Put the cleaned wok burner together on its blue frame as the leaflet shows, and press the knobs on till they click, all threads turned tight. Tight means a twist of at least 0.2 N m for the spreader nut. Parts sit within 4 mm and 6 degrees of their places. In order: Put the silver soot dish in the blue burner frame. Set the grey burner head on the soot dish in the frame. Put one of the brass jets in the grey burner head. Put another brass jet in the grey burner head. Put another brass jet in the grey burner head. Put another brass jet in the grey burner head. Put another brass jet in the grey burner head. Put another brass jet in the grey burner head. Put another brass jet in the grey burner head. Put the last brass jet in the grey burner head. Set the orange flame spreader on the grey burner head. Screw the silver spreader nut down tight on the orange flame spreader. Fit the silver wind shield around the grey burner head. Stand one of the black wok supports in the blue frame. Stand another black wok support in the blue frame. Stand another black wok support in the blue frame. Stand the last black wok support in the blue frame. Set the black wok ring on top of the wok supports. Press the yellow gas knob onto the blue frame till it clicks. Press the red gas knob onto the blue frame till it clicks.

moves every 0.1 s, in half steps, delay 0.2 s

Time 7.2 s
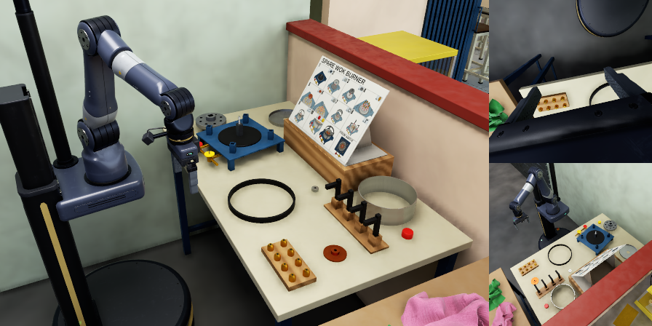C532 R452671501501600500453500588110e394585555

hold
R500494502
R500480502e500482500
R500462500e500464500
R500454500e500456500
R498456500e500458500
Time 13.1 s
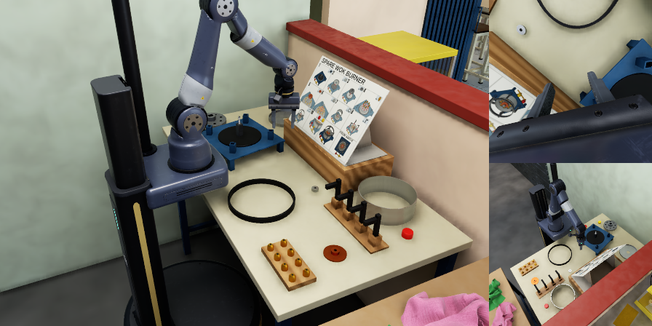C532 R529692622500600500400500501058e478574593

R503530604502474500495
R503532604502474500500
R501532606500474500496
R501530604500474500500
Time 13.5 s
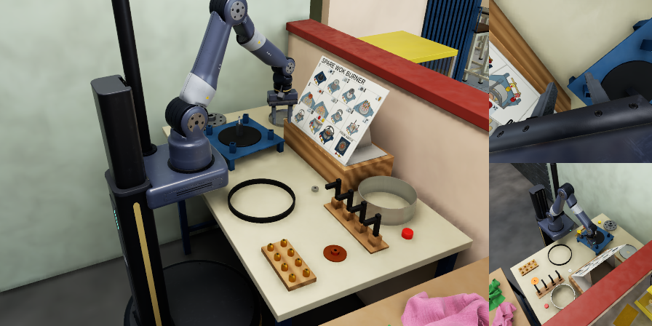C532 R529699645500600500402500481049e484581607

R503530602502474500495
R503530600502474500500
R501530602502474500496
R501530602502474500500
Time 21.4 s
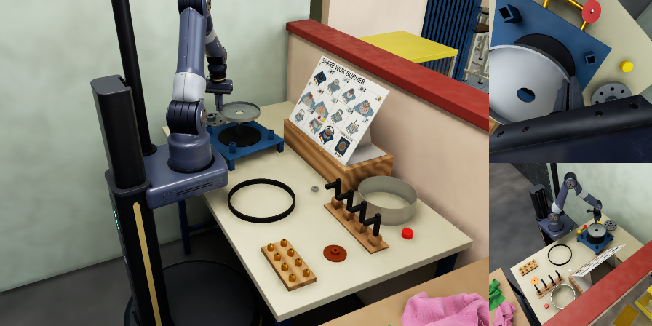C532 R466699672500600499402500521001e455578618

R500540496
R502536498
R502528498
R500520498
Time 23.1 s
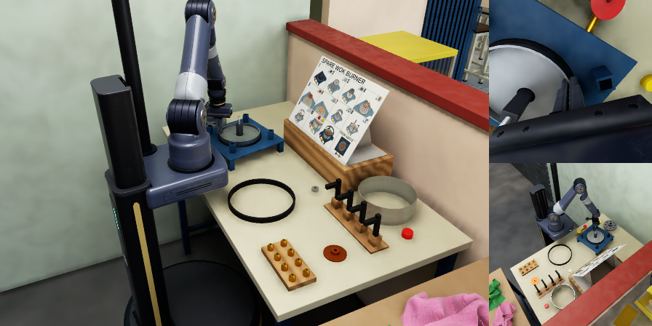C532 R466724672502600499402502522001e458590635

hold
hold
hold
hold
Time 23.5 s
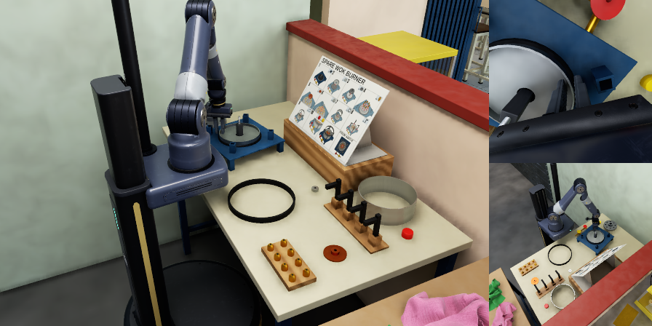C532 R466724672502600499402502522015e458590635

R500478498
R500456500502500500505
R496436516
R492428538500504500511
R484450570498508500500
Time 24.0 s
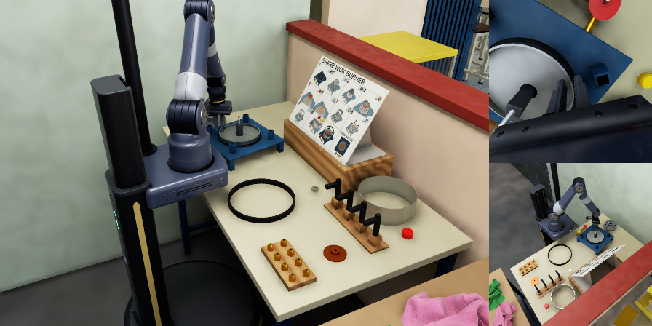C532 R465716673502600500402502522020e456586630

R478480594500508502512
R473506604500508502500
R473518606500510500512
R473528604502510500500
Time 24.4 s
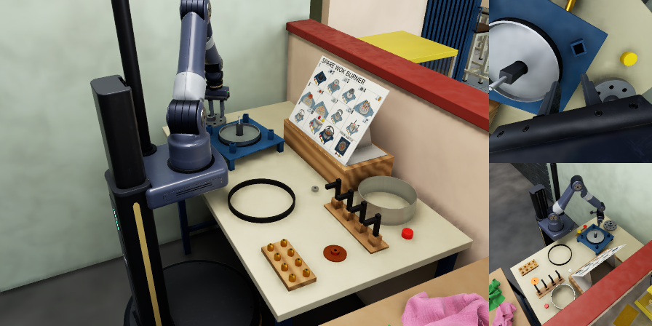C532 R461709689501600500404501526041e453590635

R475530600502510502511
R478532596502510502500
R480534588502508502504
R486530562502506500500
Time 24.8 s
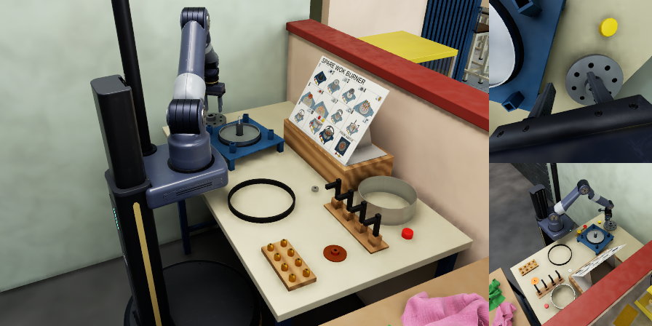C532 R455716714500600499406501535061e451605649

R490524538
R496512516
hold
R500498498
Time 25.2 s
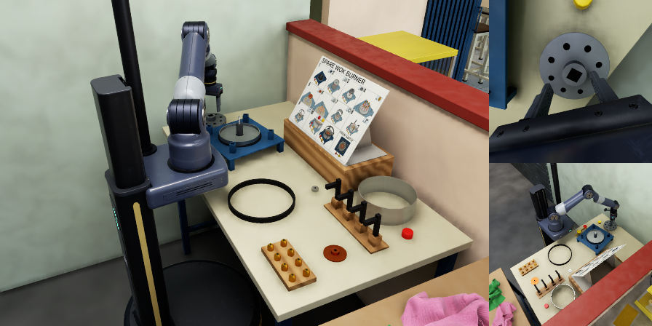C532 R453721724500600499407501537064e450615655

hold
R500500498
R498512498
R496524496
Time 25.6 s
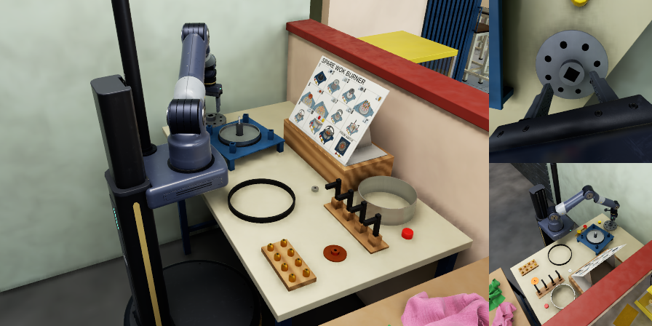C532 R453722724500600500407500537064e450615655

R494534496
R496536496
R498532498
R500524498
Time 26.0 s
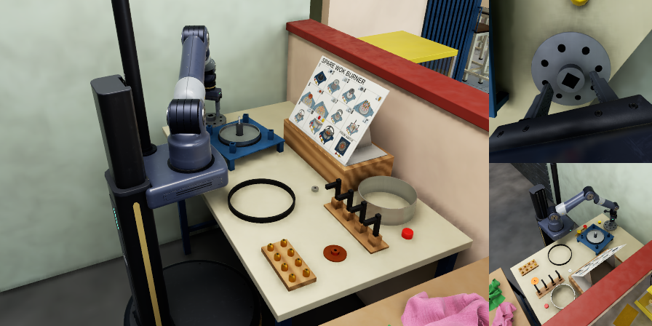C532 R452729724500600500407501537064e449619657

R500510498
R500502496
hold
R500498498500502500460
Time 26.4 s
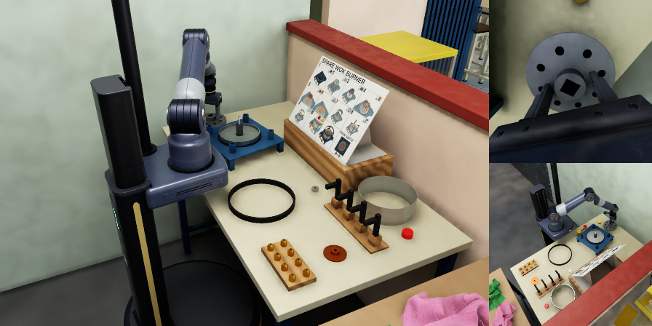C532 R452732724500600500407501537064e449621658

R500498498500502500460
R500498498500500500460
R500498498500500500460
R500498498500500500490
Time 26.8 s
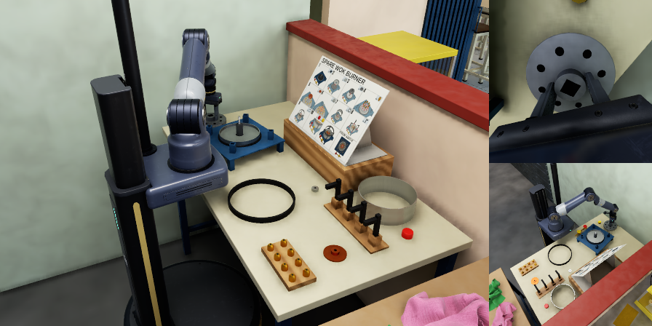C532 R452732724500600500407500538048e449621658

R500498498500500500490
R500498498502500500490
hold
hold
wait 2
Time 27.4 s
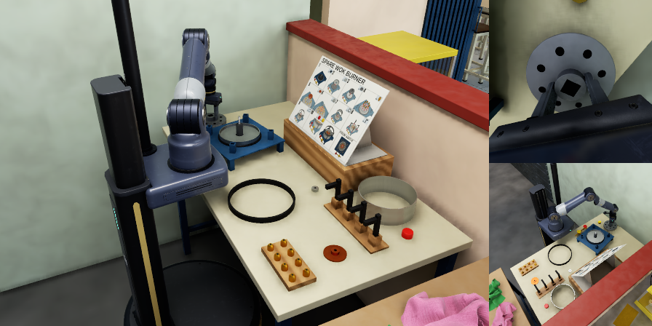C532 R452732724500600500407500538048e449621658

R500478498
R502454494
R512420484500498500500
R522396466500496500500
R532400450502496500500
R538412436502494500500
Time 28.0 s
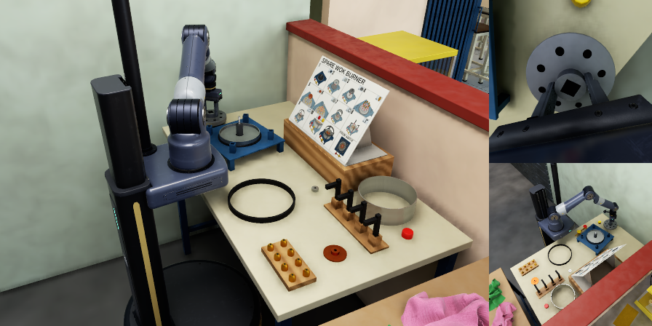C532 R453722721500600499407500537048e451610652

R544428426500494500500
R546436424500494500500
R548442422500492500500
R548444420500492500500
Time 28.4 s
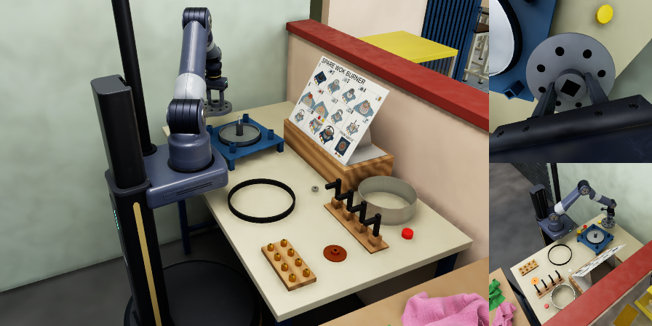C532 R462706707500600500406500533048e455594639

R548446418498494500500
R550444416500494500500
R550448416500492500500
R550452416500492500500
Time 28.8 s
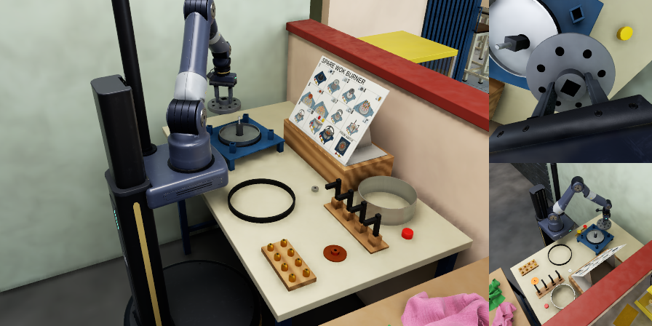C532 R473696690500600500404500527048e459582625

R546466420500494500500
R544480428500494500500
R530500450
R516512474500498500500
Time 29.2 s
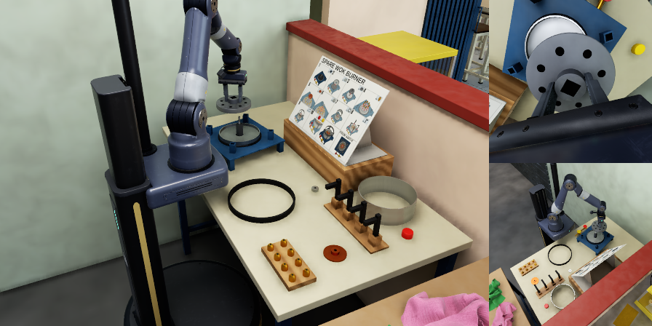C532 R485689671500600501402500521048e461575611

R504510490
hold
hold
hold
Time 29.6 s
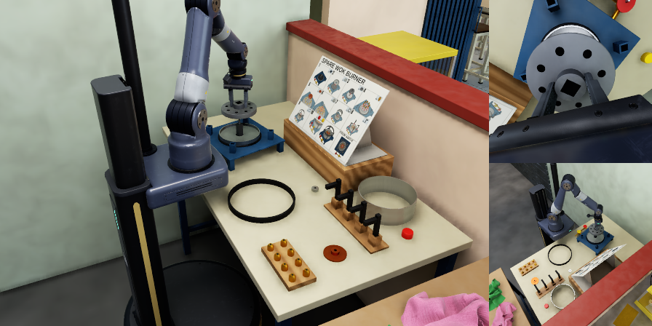C532 R487692668500600500402500520048e462576611

R500502496
R498516496500500498500
R498526496
R498528498
R500522498
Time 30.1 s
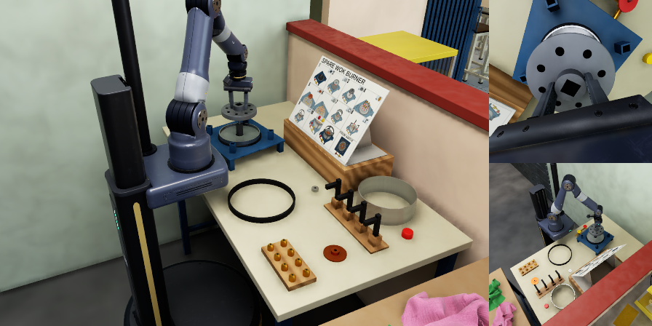C532 R487695668501600500402501521048e463577614

R500514498
R498506496
R498504496
R500502498
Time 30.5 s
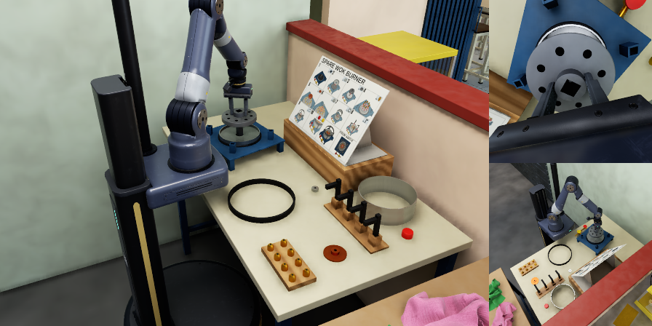C532 R487702668501600500402501521048e465579618

R500502498
hold
hold
hold
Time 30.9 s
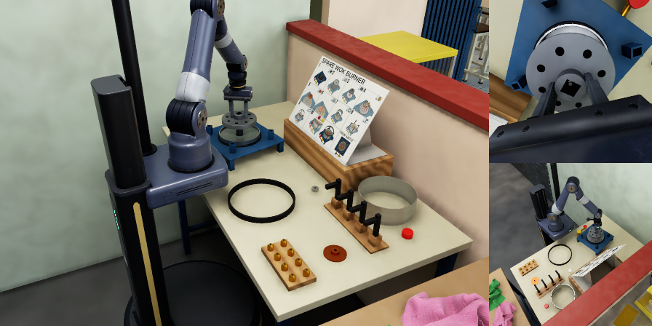C532 R487704668501600500402501521048e465580619

hold
R500508498
R500524498
R498534496
R498532498
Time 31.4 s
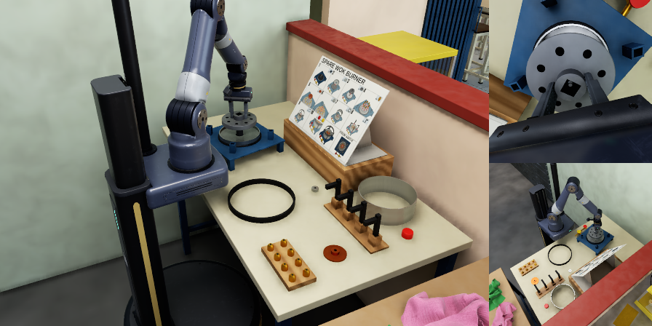C532 R487708668501600500402501521048e466582621

R498522498
R500512496
hold
hold
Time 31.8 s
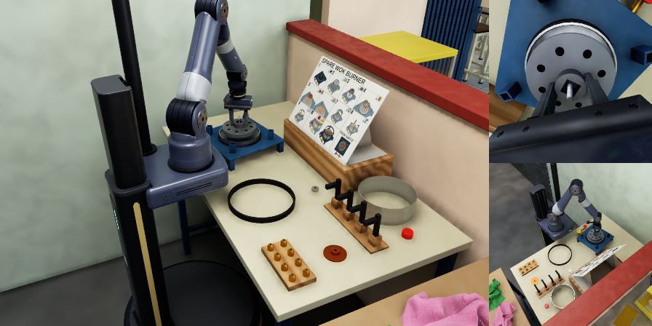C532 R487714668501600500402501521048e468585626

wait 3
R498490498
hold
hold
R498498498500500500510
hold
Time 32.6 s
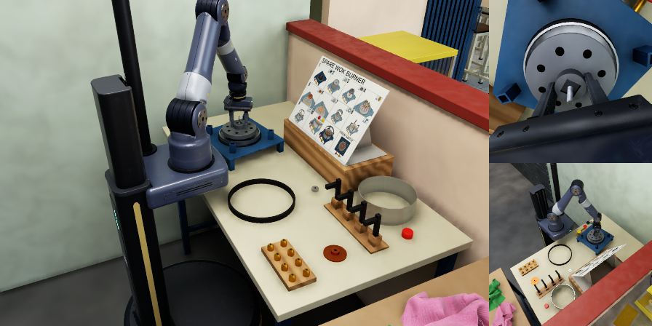C532 R487715668501600500402501521048e468585626

hold
hold
hold
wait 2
R500480496
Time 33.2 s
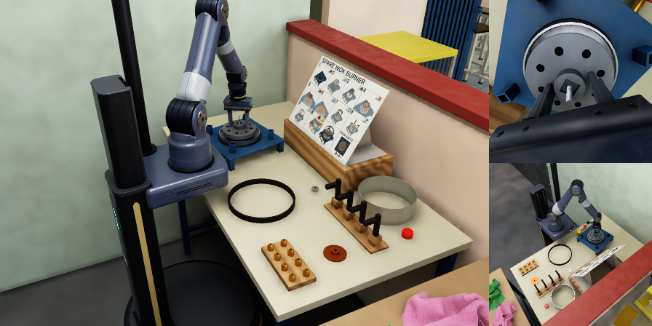C532 R486715668501600500402501521058e468586626

R502458494
R506444484
R512442466500500500497
R522458438
R532478410
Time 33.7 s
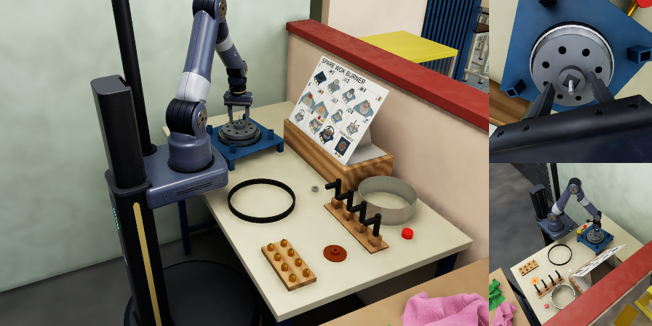C532 R487706666501600500402501521056e466579617

R537496400
R537506400500500502497
R537510398
R537512398
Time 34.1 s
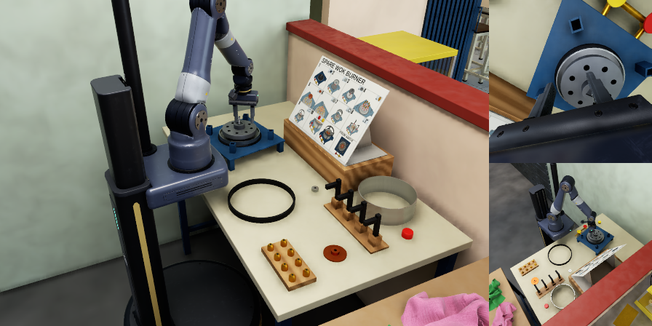C532 R495703644500600501402500520052e468574605

R535514400
R537514398498500498496
R537514398
R537514398
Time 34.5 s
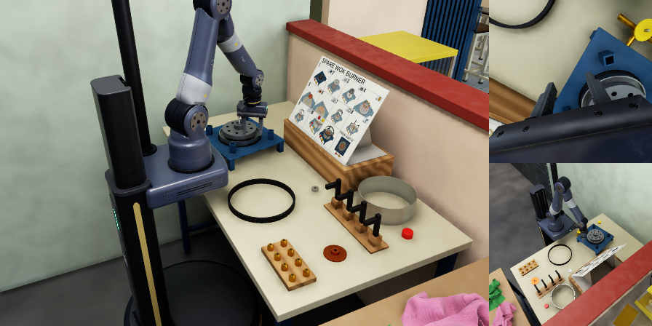C532 R503706622500600501402500521048e473573597

R535514398
R537514400498500500496
R537514398
R537514398
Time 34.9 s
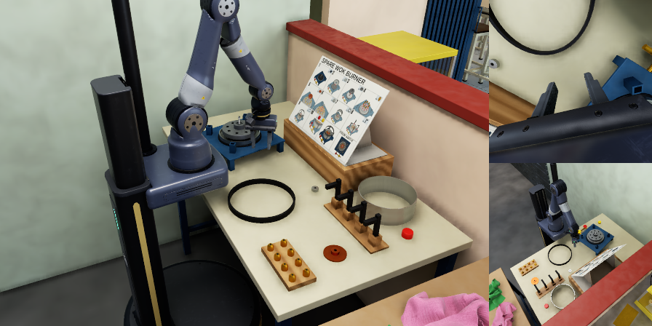C532 R510708603500600501402500521044e479573588

R533516396
R533516396500500500497
R531514396
R531514398
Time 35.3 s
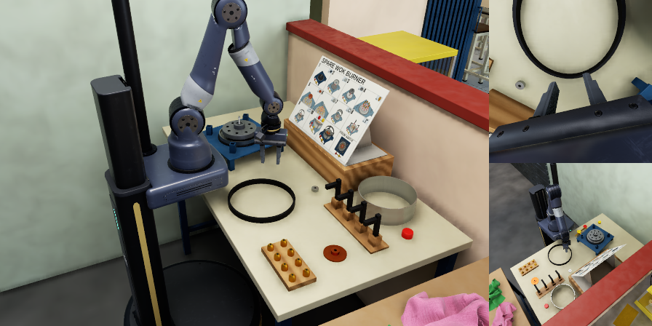C532 R518712579500600501402500521041e487576576

R529516396
R525516396498500500496
R523514396
R519514394
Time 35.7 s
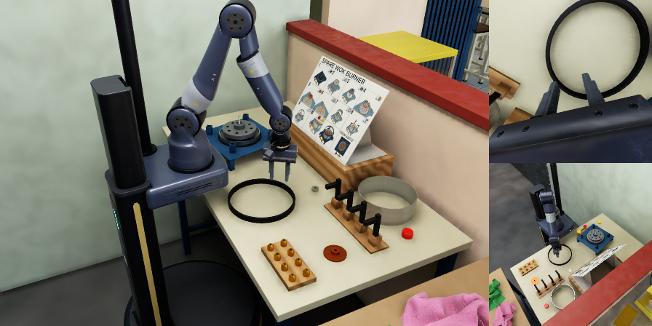C532 R524715556500600501402500521037e492579563

R513516392
R507516394498500500496
R499516392
R493516396
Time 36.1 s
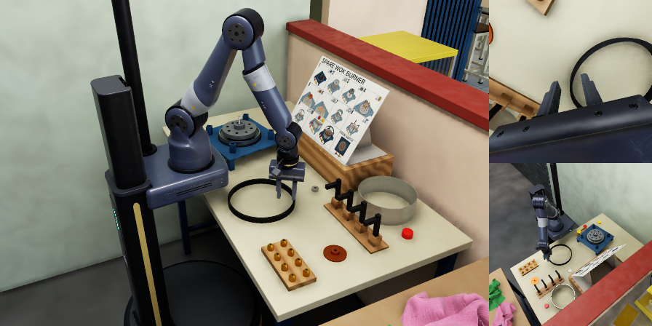C532 R527718536500600501402500521033e495584549

R491518402
R490520414
R492520436
R496518462
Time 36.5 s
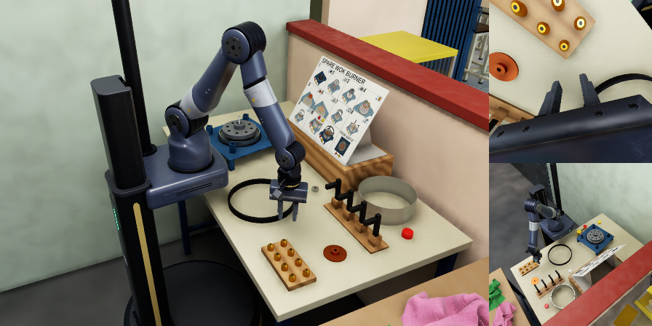C532 R525722514500600501402500520033e494590536

R498512484
hold
hold
hold
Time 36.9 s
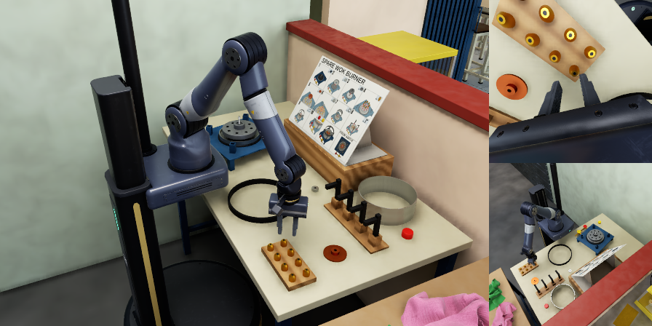C532 R525725507500600500402500521033e495593532

hold
hold
R500500504
hold
hold
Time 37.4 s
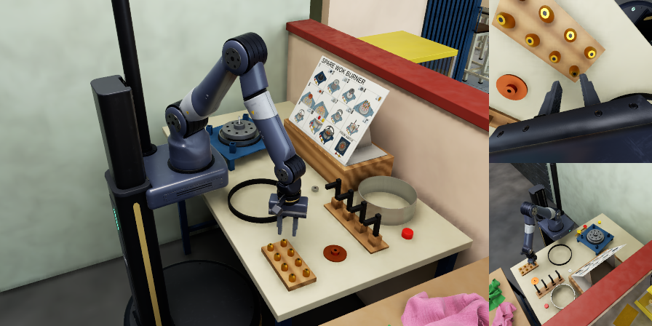C532 R525725507500600500402500521033e495593532

hold
R494512500
R488526500
R486536498
R490538498
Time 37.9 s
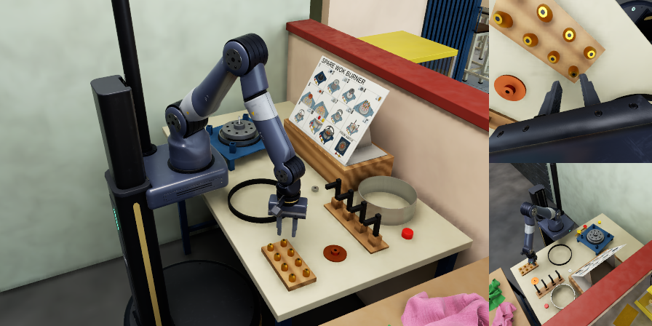C532 R523729507500600500402500521033e496594531

R496536500
R500528502
R500514502
hold
